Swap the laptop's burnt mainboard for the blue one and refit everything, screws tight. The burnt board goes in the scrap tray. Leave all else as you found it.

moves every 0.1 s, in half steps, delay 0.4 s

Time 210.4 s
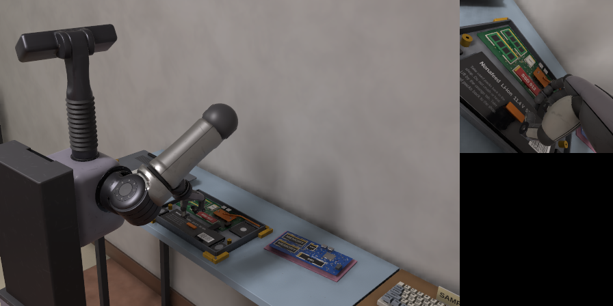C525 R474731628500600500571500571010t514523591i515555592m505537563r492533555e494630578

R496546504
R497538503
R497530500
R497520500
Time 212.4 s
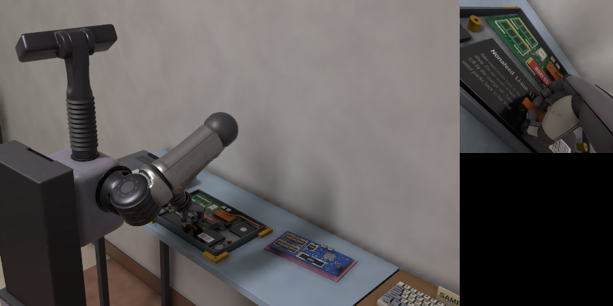C525 R473741629500600500571500571002t515527590i516548591m505537561r492534554e494639584

Ri506476478m500500497r500500498
hold
R499498499t504525481m500500498r500500498
R499496499m500500498r500501498
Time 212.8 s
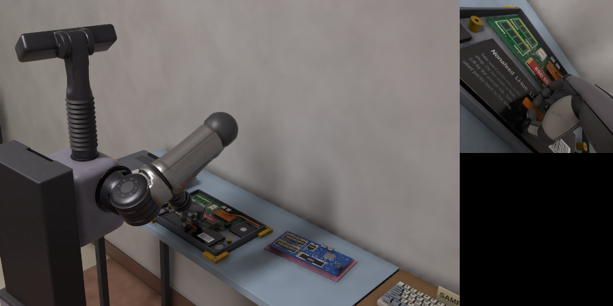C525 R473741629500600500570500571002t515528590i515548592m505537557r492534551e494638584

R497494497
R497490497
R497488497m500501499r500501499
R496486496
R496484496
R494482497
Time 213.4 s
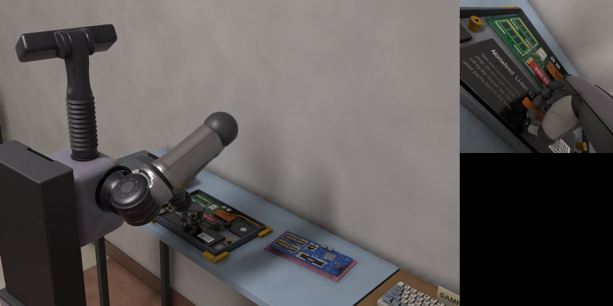C525 R473741629500600500571500571001t515529591i516548592m505537554r492535548e494638584

R494484497
R496492499
R497492500
hold
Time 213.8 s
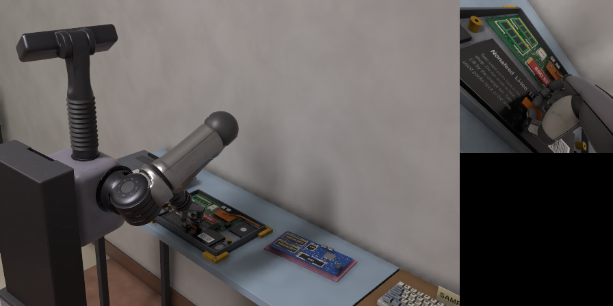C525 R473740629500600500571500571002t515529591i516549593m505538553r492535548e494637583

hold
hold
hold
R501476501t503523482i506476479r500501499
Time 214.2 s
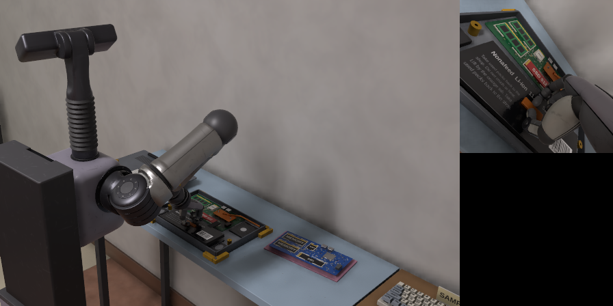C525 R473738628500600500571500571002t515529591i516548593m505538553r492535547e494636583

R507456507t503521484i505478481
R524448527t503520485i505479483
R545458546t502519486i504480484e503478475
R565476566t501518487i504481485e507496487
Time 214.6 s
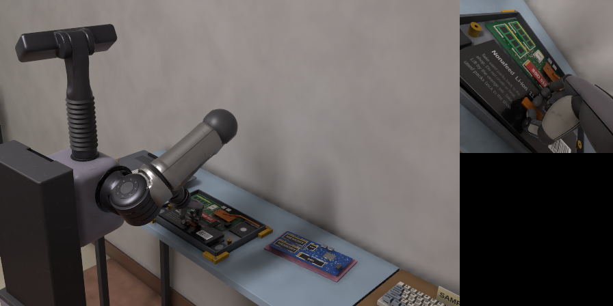C525 R473738628500600500571500571002t515529591i516548593m505538553r492535547e494635583

R577490578t501518488i504482486e507510499
R583496584t502517488e504518510
R583498587t502517489
R584496585
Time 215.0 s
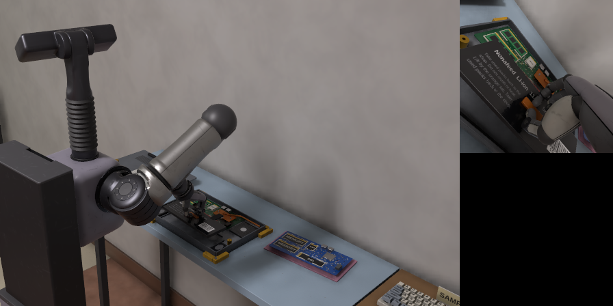C525 R477731633500600500571500571002t515529591i516548592m505538553r492536547e494631579

R584498585t502516489
R584498585i504483487
R584498585
R581500583
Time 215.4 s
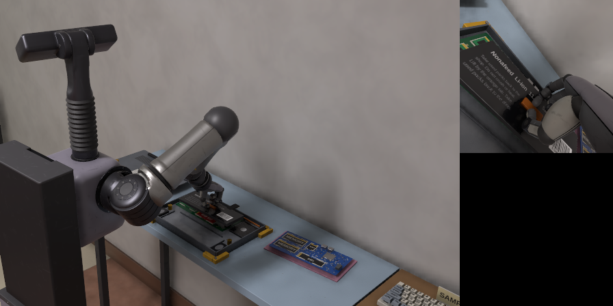C525 R491731647500600499571501571002t515528591i515548592m505538553r492536547e495634581

R574504575
R551520554
R528532531
R508530511
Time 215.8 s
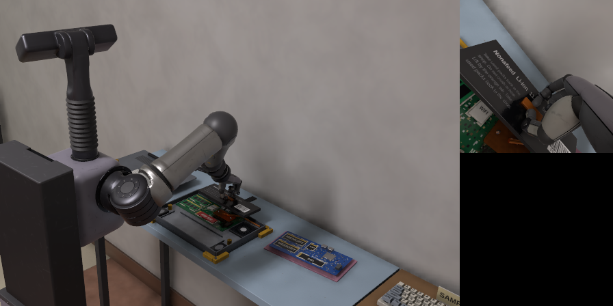C525 R506731661500600499571501571002t515528591i515548592m505538553r492536547e494641586

hold
hold
hold
hold
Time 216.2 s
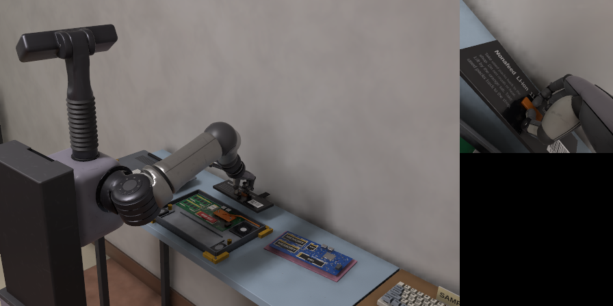C525 R514735670499600499570501571002t515528591i515548592m505538553r492536547e494650591

R499508499501494501500
R499520499501490504500
R499526499503488506500
R499526499500488506500
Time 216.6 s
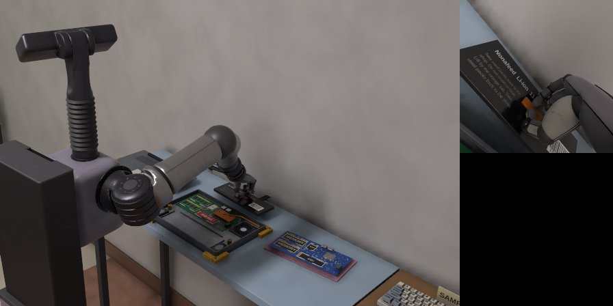C525 R514737670500600500571500571002t515528591i515548592m505538553r492536547e494650591

R497522500t500516490
R497518500500494503500
R497510500501498501500
hold
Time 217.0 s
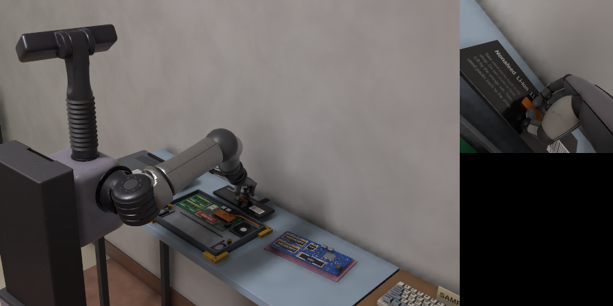C525 R514741670497600501566502575002t515528591i515548592m505538553r492536547e495653590

R499500499
hold
hold
hold
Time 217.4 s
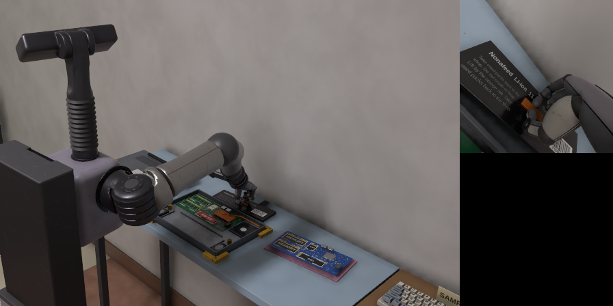C525 R514743670496600501564502576002t514528591i515548592m505538553r492536547e496655591

Rt501509495i502491494
Rt500500501i500499500
Rt500498500i500501500
Rt500497500i500503500
Rt500496500i499505500
Rt500495500i499507500m500499502r500499502
Rt500498500m500500505r500499504
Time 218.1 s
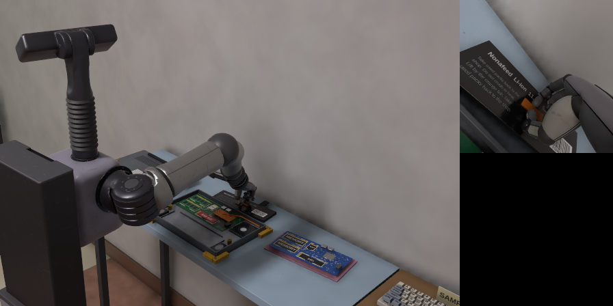C525 R514743670496600501564502576003t514527591i515548592m505538553r492536547e496656591

Ri500503499m500500505r500499504
Rm500500505r500499505
Rm500500504r500499504
Rm500499504r500499504
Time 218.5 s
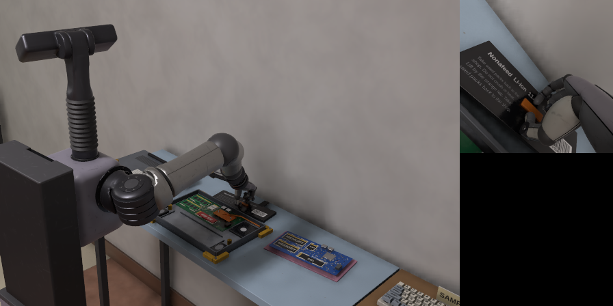C525 R514744670496600501564502576011t514523591i514555592m505537555r492536548e496656591

R497494500
R497480500
R499458499r500500501
R497444494500510500500
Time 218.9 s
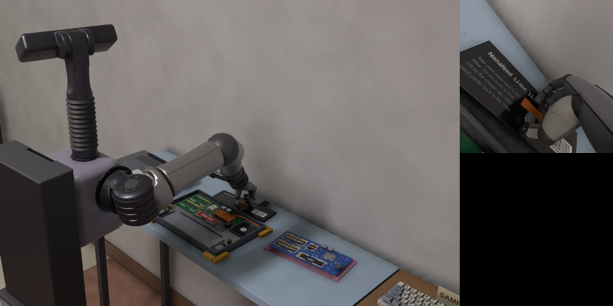C525 R514744670496600501564502576011t514523591i515556591m505537561r492534554e496656591

R497444489501528504500
R494458480501552507500
R495476472504574510500
R493488467504586510500
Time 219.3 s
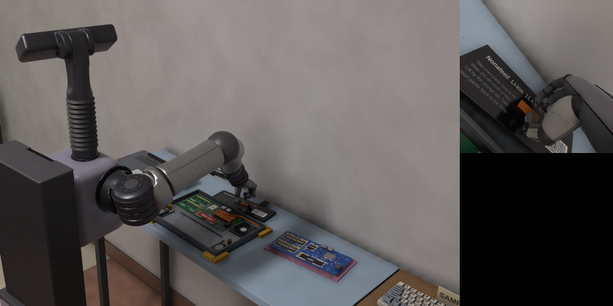C525 R514739670496600501565502576010t514523591i515556591m505536562r492534555e496652589

R495494466506592511500
R493496465506594511500
R493498465504596513500
R493496465504596513500
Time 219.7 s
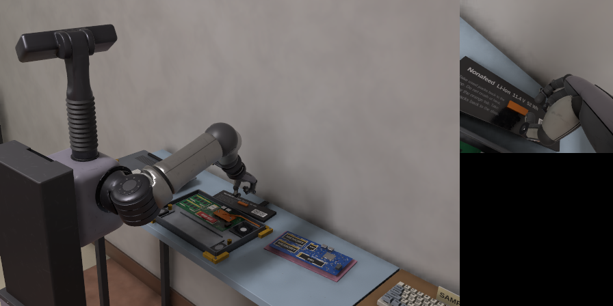C525 R514733666492600505587505548010t514523591i515556591m505536562r492534556e494647590

R493498465504596513500
R492498463504596513500
R492498463504596513500
R492496463504596513500
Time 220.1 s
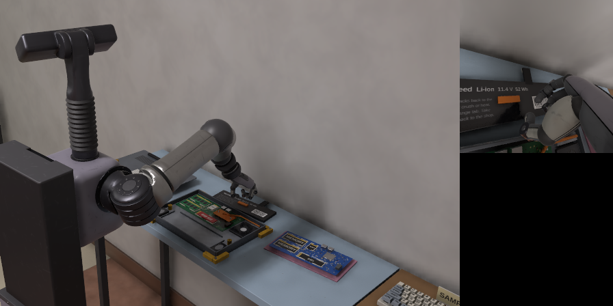C525 R513733661489599513599511496010t514523591i515556591m505536562r492534556e491646592

R493496465506596511500
R492498463504596513500
R490498465504594513500
R492496466504594513500
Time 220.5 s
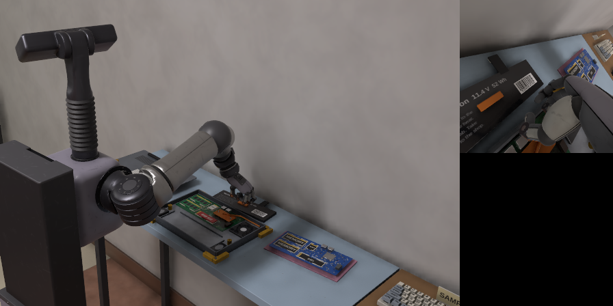C525 R512733655491597522581519445010t514523591i515556591m505536562r492534556e491648593

R492496466504594513500
R492498466506592511500
R492498469506586511500
R493498473504574510500e517498483
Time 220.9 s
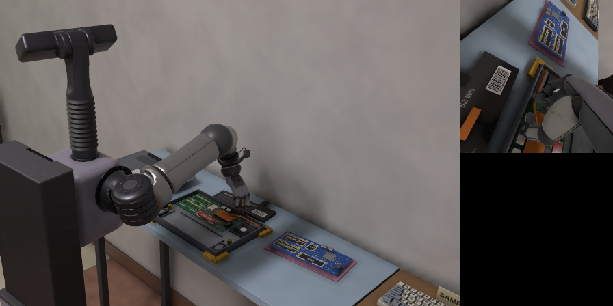C525 R511733650498596527539526412010t514523591i515556591m505536562r492534556e492651593

R493496479503558509500
R494496486501540504500
R496498493500522503500
hold
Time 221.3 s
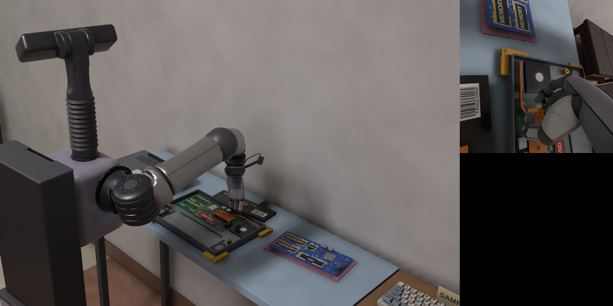C525 R510733645506595529490530405010t514523591i515556591m505536562r492534556e496652590

hold
R499498499
hold
R499500499t501503499i500497500
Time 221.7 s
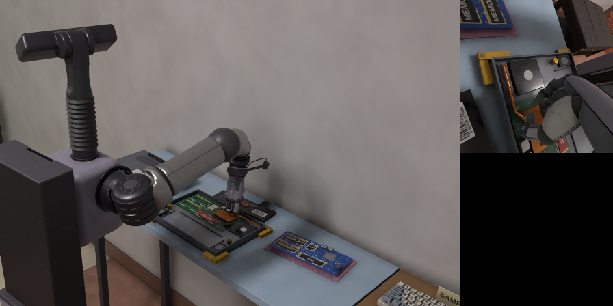C525 R510732643509596528473530409010t514523591i515556591m505536562r492534556e497651588

R501514504t501505498i501496499m500500499r500500499
R501532510t500503500i500497500m500501500r500499500
R501540513t501505498i501495498m500500499r500500499
R500540511t500500501i500500501m500500501r500500501
R500532508t501503498i501495498m500500499r500500499
R500526506t500498501i500502501m500500501r500500501
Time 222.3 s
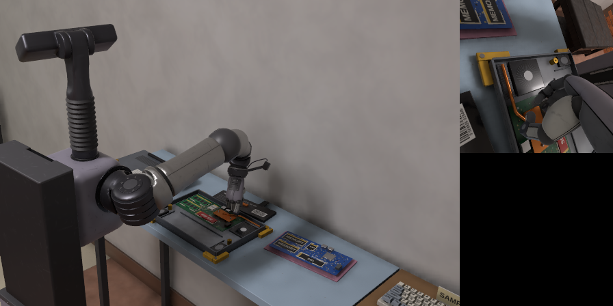C525 R510734643509596528473530408006t515526590i515553591m505536562r492534555e496653589

R500516503
Ri499503501
hold
R497500500
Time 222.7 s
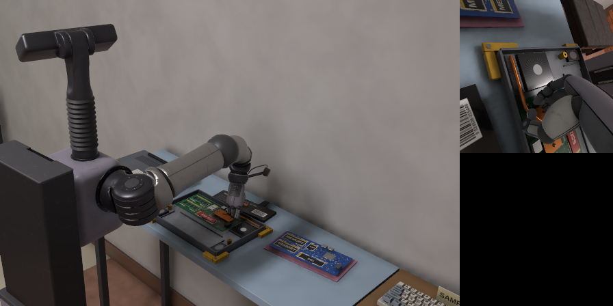C525 R511740645509596528473529408002t515529589i516549590m505536562r492534555e495658592

hold
Ri500501501
Rt500505500i501496500
hold
Ri501495500
Rt500498500i500496500
Ri500496500
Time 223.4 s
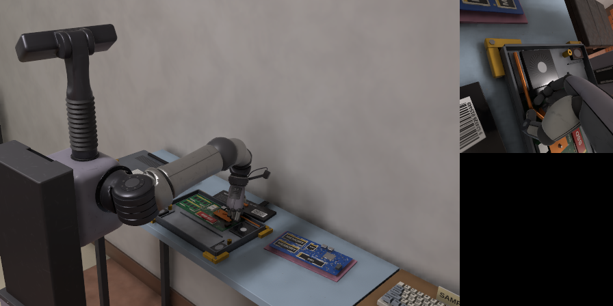C525 R511742645509596528473529408005t515527590i515552591m505536563r492534556e495659592

Ri500496500
Rt500503499i500498499r500500499
Rt501510496i501493495m500500498r500500498
Rt502515492i503489491m500500497r500500497
